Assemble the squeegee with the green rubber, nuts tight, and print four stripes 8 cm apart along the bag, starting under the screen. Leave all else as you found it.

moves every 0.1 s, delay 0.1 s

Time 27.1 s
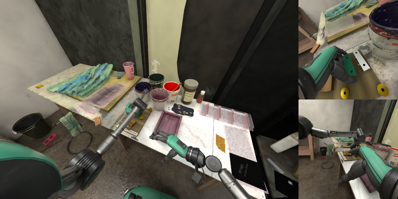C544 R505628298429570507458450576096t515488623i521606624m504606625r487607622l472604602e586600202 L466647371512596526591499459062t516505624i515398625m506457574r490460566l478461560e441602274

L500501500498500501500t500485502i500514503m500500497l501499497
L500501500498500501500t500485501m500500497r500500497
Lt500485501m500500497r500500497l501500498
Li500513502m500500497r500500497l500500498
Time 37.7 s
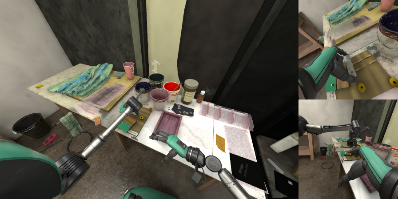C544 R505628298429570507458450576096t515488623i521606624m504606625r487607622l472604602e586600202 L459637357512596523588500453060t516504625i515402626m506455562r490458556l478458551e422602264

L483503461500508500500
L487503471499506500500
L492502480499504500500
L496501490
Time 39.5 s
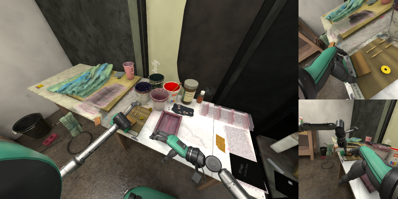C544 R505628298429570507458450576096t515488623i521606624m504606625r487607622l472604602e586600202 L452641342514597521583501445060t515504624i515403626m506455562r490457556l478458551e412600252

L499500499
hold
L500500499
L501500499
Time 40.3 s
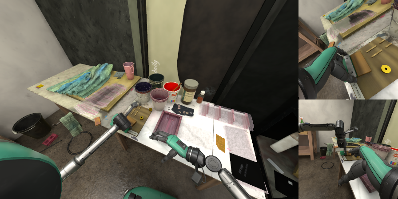C544 R505628298429570507458450576096t515488623i521606624m504606625r487607622l472604602e586600202 L452642342514597522583501445060t515504625i515402626m506455562r490457556l478458551e412600252

hold
hold
hold
L499504500t502488502
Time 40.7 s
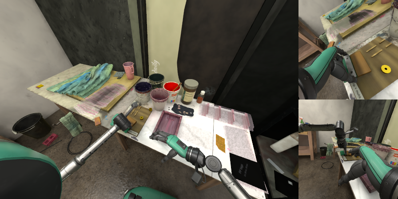C544 R505628298429570507458450576096t515488623i521606624m504606625r487607622l472604602e586600202 L452642342514597522583501445060t515504625i515402626m506455562r490457556l478458551e412600252

L499507500
L500506499e498499500
hold
hold
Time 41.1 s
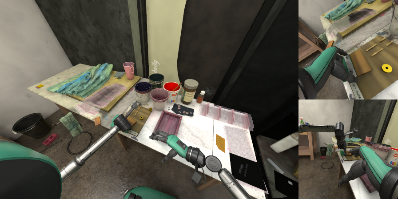C544 R505628298429570507458450576096t515488623i521606624m504606625r487607622l472604602e586600202 L452644342514597522583501445061t516504625i515403626m506455562r490457556l478458551e412600252

hold
Lt500494501i500506501
L500500501499500501500t500501500i500501500
L500500501500500500500i500499500
L500498500t500501500i500498500
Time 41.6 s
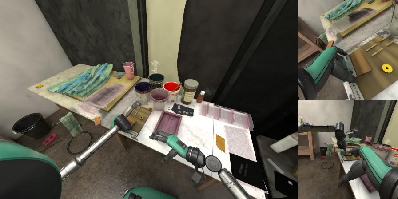C544 R505628298429570507458450576096t515488623i521606624m504606625r487607622l472604602e586600202 L452644342513597521583501445063t516506624i515402626m506455562r490457556l478458551e412600252

L500493499t500501500i500498499
L500488499t500502500i500498500
L500486500
L500487500i500497499
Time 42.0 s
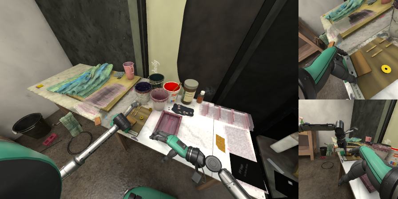C544 R505628298429570507458450576096t515488623i521606624m504606625r487607622l472604602e586600202 L452641342514597522583501445066t516508624i515400626m506455562r490457556l478458551e412600252

Lt500501500m500501505r500502503l500500502
L500497500t499502500i500498500m500501506r500502506l501502505
Lm500500506r500502506l501504505
Li500499500m500500506r500500503l501502505
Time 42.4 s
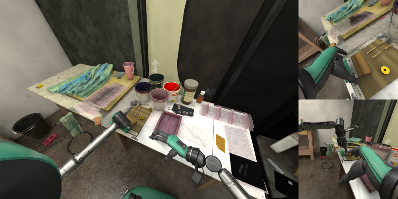C544 R505628298429570507458450576096t515488623i521606624m504606625r487607622l472604602e586600202 L452638342514597522583501445068t515510624i515398625m506456568r490460561l479460555e412600253

L501500500t500497501i500502501m500501507r500500505l500501504
L508500504500501500500t500491500i500507500m500501505
L517501509500503500500t500487501i500512501
L529501515501506500500t500489500i500510500
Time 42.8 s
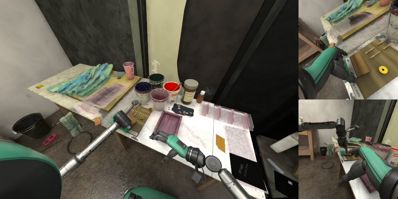C544 R505628298429570507458450576096t515488623i521606624m504606625r487607622l472604602e586600202 L456639344514597521582500443055t515501625i515406626m506457574r490460566l478461559e414601255

L538501520501508500500t500490500i500510500
L542500522500508499500t500490500i500510500e526503526
L541500521500508499500t500490500i500510500e525501525
L532500516500506500500t500491500i500510500
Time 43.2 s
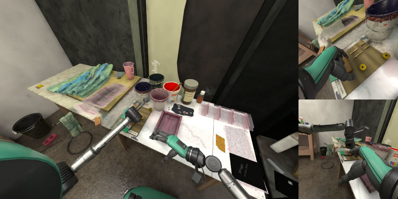C544 R505628298429570507458450576096t515488623i521606624m504606625r487607622l472604602e586600202 L472639353517597520575500434037t515489625i515418626m506457574r490460566l478461559e424602265

L522500510500504500500t500492500i500504500
L511500505t500498500i500505500
Lt500498500
L500499500t500500499i500503499
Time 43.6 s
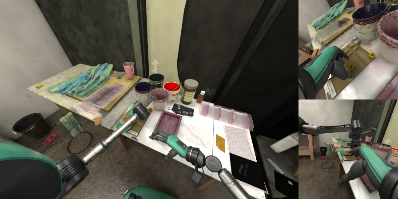C544 R505628298429570507458450576096t515488623i521606624m504606625r487607622l472604602e586600202 L478640356517597519573500432028t515483625i515425626m506457574r490460566l478461559e429602268

Lt500494499i500507499m500500499r500500499l501500499
Lt500499500i500501500m500499500r499500500l501500500
Lt500499500i500499500m500500501
L500503500500501500500m500500501r500500501l500500501
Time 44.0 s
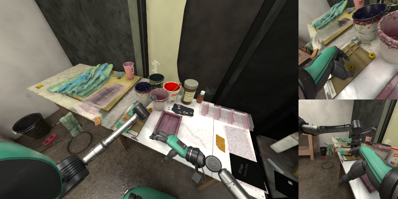C544 R505628298429570507458450576096t515488623i521606624m504606625r487607622l472604602e586600202 L478640355518597519573500432024t515481624i515427625m506456574r490460566l479461559e429602268

L500508499
L500511499
L500511499
L500511499
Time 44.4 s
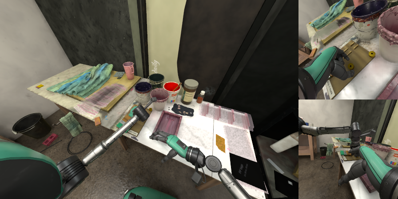C544 R505628298429570507458450576096t515488623i521606624m504606625r487607622l472604602e586600202 L478643355518597519573500431025t515481624i515426625m506457575r490460566l479461560e429603267

L500510500
L500507500
L500503500
hold
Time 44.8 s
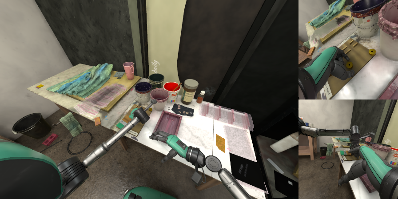C544 R505628298429570507458450576096t515488623i521606624m504606625r487607622l472604602e586600202 L478647355518597519572500431024t516481624i515426625m506457575r490460566l479461560e429603266

hold
Lt499495500i499505500
L501501500499500501500t499489500i500510500
Lt499488500i500511500
L500501500501500500500t500496500i501502500
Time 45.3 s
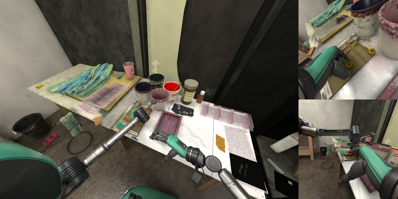C544 R505628298429570507458450576096t515488623i521606624m504606625r487607622l472604602e586600203 L478646355517597518572500431015t515475625i515434625m506457574r490460566l479461560e429603267

Lt500493499i501506499m500500499r500500499l500500499
Lt501488497i502511497m500500497r500500497l500500497
Lt500485496i501513496l501500497
L499501501t501486496m500500497r500500497
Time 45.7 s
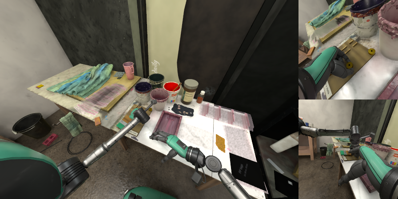C544 R505628298429570507458450576096t515488623i521606624m504606625r487607622l472604602e586600203 L478646355518597519572500431010t516473624i516438625m506457572r490460564l479461557e429603266

L499500501i501510497m500500497r500500497l501499497
L499493501m500500497r500500497
L498485500t500489498i501509498m500500497r500500497
L496476499t500494499i501506499m500500497r500500497l500500498
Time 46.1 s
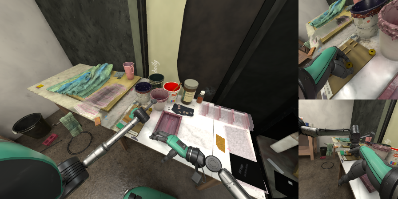C544 R505628298429570507458450576096t515488623i521606624m504606625r487607622l472604602e586600202 L478644355518597519572500431010t515471624i515437625m507456569r490460561l479460555e429603266

L490473496t500496499i501505499m500500497e488496502
L476480493r500499498l500499499
L463492489500501500500t501494499m500499498
L456499487t500495499r499498499
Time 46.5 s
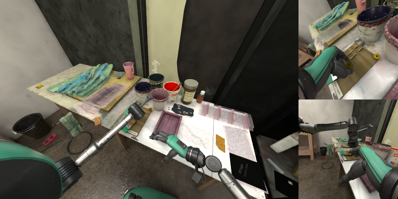C544 R505628298429570507459450576096t515488623i521606624m504606625r487607622l472604602e586600202 L469636352518597519572500431011t515472624i516437625m507456566r491459558l479459553e420601264

L455501487500501500500r499499500
L458502488
L464502489t501494499m500500501e469485482
L473502492500501500500t501495499
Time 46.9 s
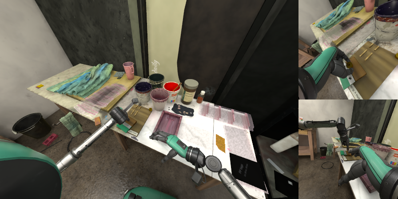C544 R505628298429570507458450576096t515488623i521606624m504606625r487607622l472604602e586600202 L451637347518596519571500430011t515472624i516437625m507455565r490458558l479459553e406596255

L481501495
L490501497
hold
hold
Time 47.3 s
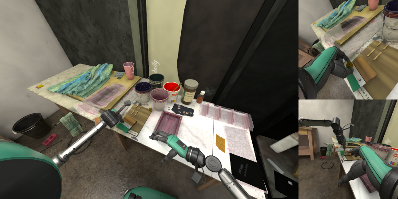C544 R505628298429570507458450576096t515488623i521606624m504606625r487607622l472604602e586600202 L446637346519596519571500429011t515472624i516437625m507455566r490458558l479459553e402594252

hold
L499502502499500501500
L499504504
L500505503
L500504501
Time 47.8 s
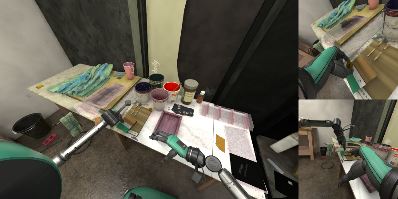C544 R505628298429570507458450576096t515488623i521606624m504606625r487607622l472604602e586600202 L446638347518597518571500429011t515472624i516437625m507455566r490458558l479459553e402594253

hold
L499502500
L499501500
L499500499
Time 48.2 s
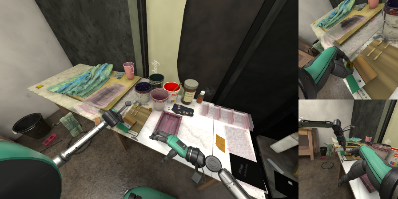C544 R505628298429570507458450576096t515488623i521606624m504606625r487607622l472604602e586600202 L446639347518597518571500429011t515472624i516437625m507455566r490458558l479459553e402594253

hold
L501500499
hold
L501500500
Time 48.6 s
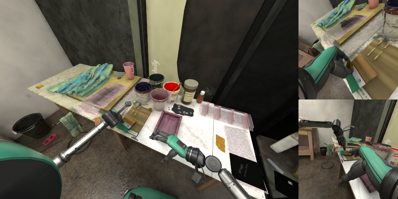C544 R505628298429570507458450576096t515488623i521606624m504606625r487607622l472604602e586600202 L446639346518597518571500429011t515472624i516437625m507455566r490458558l479459553e402594252

L500501501
L500502501
hold
hold
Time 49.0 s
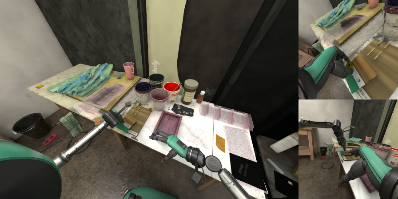C544 R505628298429570507458450576096t515488623i521606624m504606625r487607622l472604602e586600202 L446640347518597518571500429011t515472624i516437625m507455566r490458558l479459553e403594252

hold
L500501500t500497499i500503499
L500503500t501500500i500501500
L500502500499500501500t500501500i500499500
L500499500t500502500i500498500
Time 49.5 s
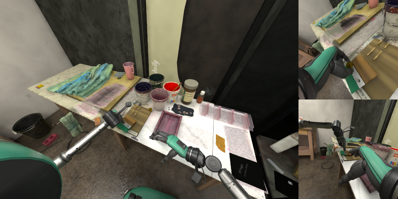C544 R505628298429570507458450576096t515488623i521606624m504606625r487607622l472604602e586600202 L446641347517597518571500429013t516473624i516436625m507455566r490458558l479459553e403595253

L502493500t500502500i500497500
L505486503500501500500t500503500i500497500
L516487510500503499500t500507500i500491500m500500502r500500502l500501502
L529493518501506498500t500506500r500501505
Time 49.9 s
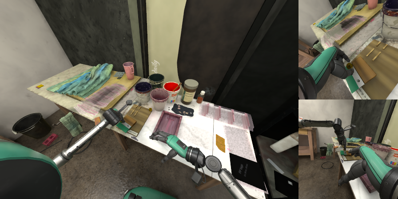C544 R505628298429570507458450576096t515488623i521606624m504606625r487607622l472604602e586600203 L449637349518597517570500428018t515477624i516432625m507455566r490458559l479459553e405595256

L539499523502508498500t500504500m500501506
L542502526502508498500r500501505l500500502
L543503527502509497500m499501505r500500502
L543503526502509497500r500500502l500500502e526503525
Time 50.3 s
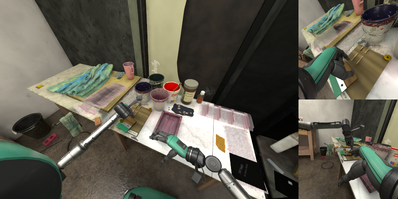C544 R505628298429570507458450576096t515488623i521606624m504606625r487607622l472604602e586600202 L466637359523596516561499420025t515481624i516426625m507456572r490460564l478460556e416599265

L543503526503509497500m500500502e526501524
L543503526503509497500r500500501l500500502e528500523
L540503524502508497500r500500501
L536503521502507497500l501500501
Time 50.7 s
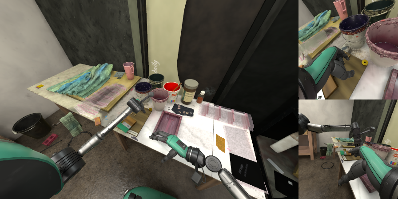C544 R505628298429570507458450576096t515488623i521606624m504606625r487607622l472604602e586600202 L484639370528595516550499413025t515481624i516426625m506457574r490460566l478460558e427599275

L528502517502505498500
L519501512502504498500l501501501
L509501505501502499500
hold
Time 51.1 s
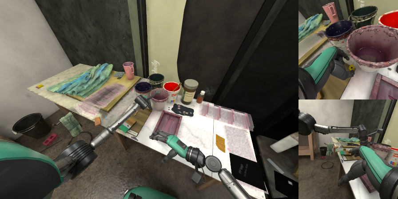C544 R505628298429570507458450576096t515488623i521606624m504606625r487607622l472604602e586600202 L492640375532594516545500411025t515481624i516426625m507456574r490460566l479461559e434598279

hold
L500502499500502500500
L500504499500504500500
L500505498500505500500
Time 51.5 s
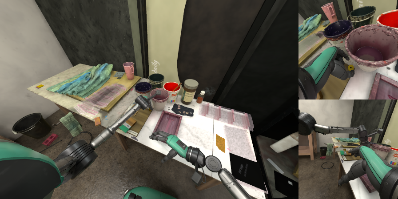C544 R505628298429570507458450576096t515488623i521606624m504606625r487607622l472604602e586600202 L493641375532594515542500409025t515481624i516426625m507456574r490460566l479461559e433598279

L500505498501506499500
L500508498
L500510499500502500500
L500511500
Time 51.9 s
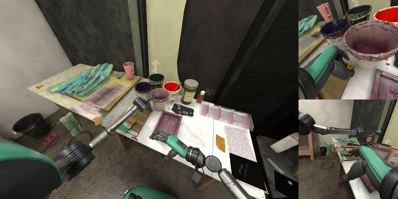C544 R505628298429570507458450576096t515488623i521606624m504606625r487607622l472604602e586600202 L493644374533593513537500407025t515481624i516426625m507457574r490460566l479461559e432598278

L500509500500501500500
L500505500
hold
L500500500
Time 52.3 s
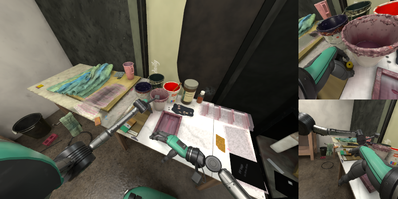C544 R505628298429570507458450576096t515488623i521606624m504606625r487607622l472604602e586600202 L493647374533593513536500407025t515481624i516426625m507457574r490460566l479461559e432598278

hold
Lt500497500i500502500
L501499499500500501500t500491500i500508500
Lt500488500i500511500
Lt500495500i500506500
L500500500500500499500t500495499i500505499m500500499r500500499
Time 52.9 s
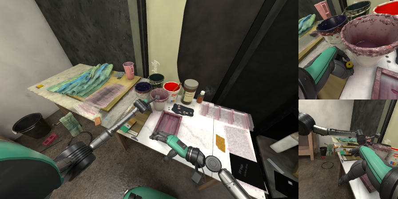C544 R505628298429570507458450576096t515488623i521606624m504606625r487607622l472604602e586600202 L493647374533594513536500407012t515472625i516434626m507457574r490460566l479461559e432598278

Lt501491497i501509497m500500497r500500497l500500498
Lt501487496i501512496l501500497
Lm500500497r500500497
Lm500500497r500500497l501499497
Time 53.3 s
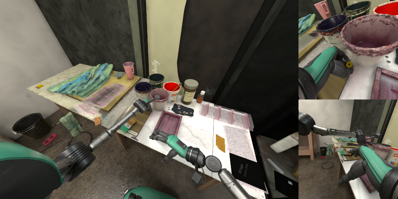C544 R505628298429570507458450576096t515488623i521606624m504606625r487607622l472604602e586600202 L493647374534593513536500407009t515470624i516436625m507456572r490460564l479461558e432598278

L500498500m500500497r500500497
L500490500m500500497r500500497l500500498
L499481499500499500500m500500497r500500497l500500498
L494474494500498500500
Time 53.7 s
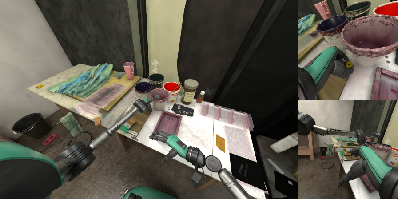C544 R505628298429570507458450576096t515488623i521606624m504606625r487607622l472604602e586600202 L493644374533593513536500407009t515470624i515436625m507456568r490460560l479460554e432598278

L487473487500496500500m500500497r500499497l500499498e483499495
L477482476500492500500e476502485
L468494466499489500500
L463501461499488499500i502511497m500499498r500499499l500499499
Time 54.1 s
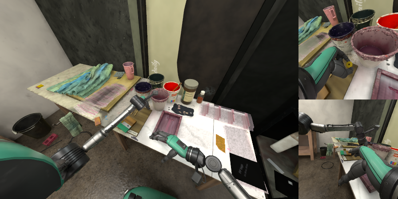C544 R505628298429570507458450576096t515488623i521606624m504606625r487607622l472604602e586600202 L486635367532593516544500410009t515470624i515436625m507456565r490459557l479459552e423599272

L463503461499488499500
L463503461500487500500
L463503461499487501500t500490497r499499499e473496466
L465503463499488500500e475493468
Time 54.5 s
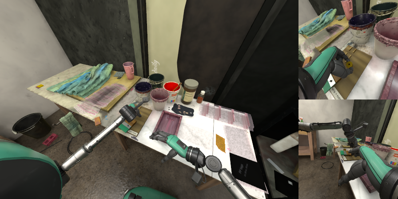C544 R505628298429570507458450576096t515488623i521606624m504606625r487607622l472604602e586600202 L471636351529593522559500420009t515470624i516436625m507455563r490458557l478458551e411599257

L468502467499489500500e478492470
L475502474500491500500e485494476
L483502482500494500500
L491501491499497501500
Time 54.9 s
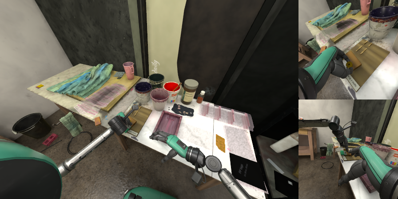C544 R505628298429570507458450576096t515488623i521606624m504606625r487607622l472604602e586601202 L459636339526593526570500429010t515470623i516436625m507455563r490458556l478458551e404596246

hold
L500500500500499500500
L500501500
L500501500500500500500
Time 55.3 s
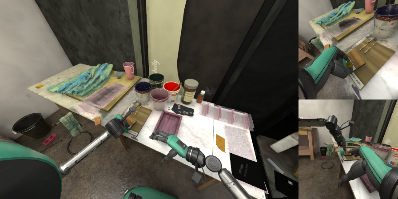C544 R505628298429570507458450576096t515488623i521606624m504606625r487607622l472604602e586600202 L458636337525593526572500430010t515470623i516436625m507455563r490458556l478458551e404596245

hold
L500503501
L500507502
L500507502500501500500
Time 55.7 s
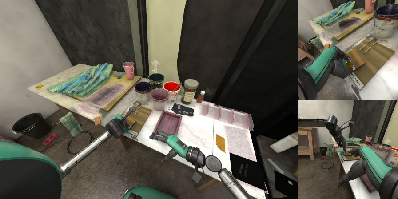C544 R505628298429570507458450576096t515488623i521606624m504606625r487607622l472604602e586600202 L457637337525593526572500430010t515470623i516436625m507455563r490458556l478458551e404596246

L500504502
hold
L499503500t502489497r500499499
hold
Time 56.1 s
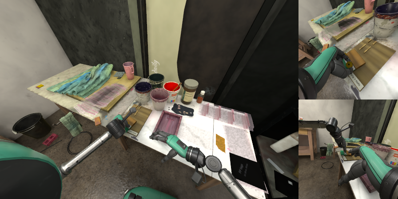C544 R505628298429570507458450576096t515488623i521606624m504606625r487607622l472604602e586600203 L457638338525593526571500429010t515470623i516436625m507455563r490458556l478458551e404596246

L499503499
L500503499
hold
L501503500
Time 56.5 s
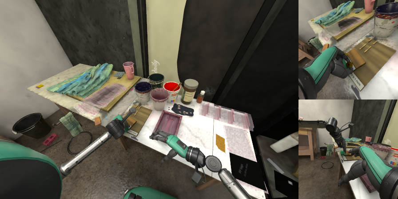C544 R505628298429570507458450576096t515488623i521606624m504606625r487607622l472604602e586600203 L457639338525593526571500429010t515470623i516436625m507455563r490457556l478458551e404596246

L501504500
L501505500
L500506500
hold
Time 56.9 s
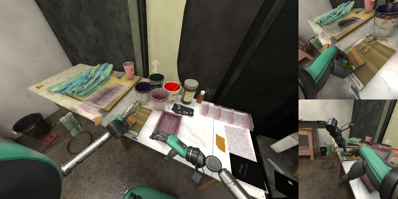C544 R505628298429570507458450576096t515488623i521606624m504606625r487607622l472604602e586600203 L457639338525593526571501429009t516470623i516436625m507455563r490457556l478458551e404596246

hold
hold
hold
L500499500
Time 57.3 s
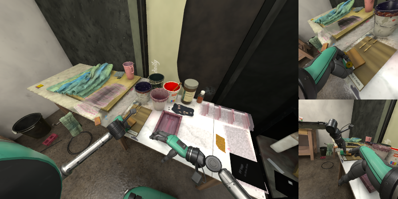C544 R505627298429570507458450576096t515488623i521606624m504606625r487607622l472604602e586600202 L457640338525593525571500429010t516470623i516436625m507455563r490457556l478458551e404597245

hold
L500500500t500495499i500505499
L500502500t500499500i500500501
L500502500499500501500t500501500i500499500
L500502500t500501500i500498500
L500498500498499501500t500502500i500498500
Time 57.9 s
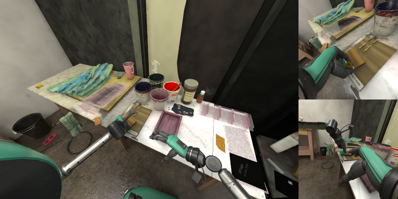C544 R505628298429570507458450576096t515488623i521606624m504606625r487607622l472604602e586600203 L457641338525594525571500429012t515472624i515435625m507455563r490457556l478458551e405597246

L500490500498499501500t500503500i500497500
L500487501496498503500t500507500i500493500m500501504r500502504l500501502
L501490501493495506500t500507500m500502507r500501504l501502505
L502495502490493508500m500502508r500502507l500501504
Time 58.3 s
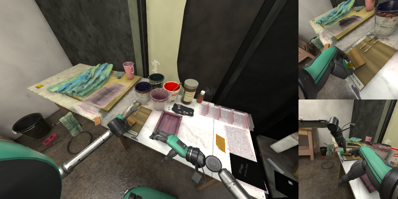C544 R505628298429570507458450576096t515488623i521606624m504606625r487607622l472604602e586600202 L457638338522595522572499431017t515475624i515431625m507456564r490458556l478459551e406597248

L503496502489492509500i500498500m499500506
L502496502489492509500m499499504r500500503l500500502
L502496502490492509500m500499503r500500502
L501497501491493507500r500500502
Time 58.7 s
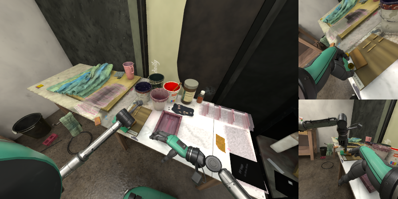C544 R505628298429570507458450576096t515488623i521606624m504606625r487607622l472604602e586600202 L458636338507599508580499441024t515480624i515426625m506457573r490459563l478460556e418601259

L501498501493495505500m500500501r500500502l500500502
L501499500496497503500r500500502e506498511
hold
Ll501500501
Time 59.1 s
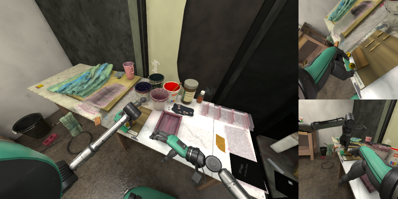C544 R505628298429570507458450576096t515488623i521606624m504606625r487607622l472604602e586600202 L458635338500600500584500446024t515480624i515426625m506456574r490459565l478460558e421602263

hold
Ll501501501
Lt500502501i500498501m500500501
Lt500508502i501490502m499499512
Lt500519502i501480501m499487534
Lt500526499i504478499m498456547
